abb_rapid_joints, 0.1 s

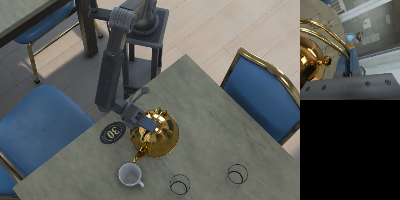R joints 6 42 101 102 79 -42, 479 137 999, 37 93 -2, 19 -5 98, 6. Camera 1130 232 2674, -41 -7 -91, -21 98 2
MoveAbsJ [5.9,41.7,101.1,102.0,79.4,-42.3], vmax, fine, tool0;
g_MoveTo 5.6;

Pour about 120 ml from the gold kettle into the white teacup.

MoveAbsJ [6.7,42.0,100.0,102.0,79.1,-40.0], vmax, fine, tool0;
g_MoveTo 0.0;
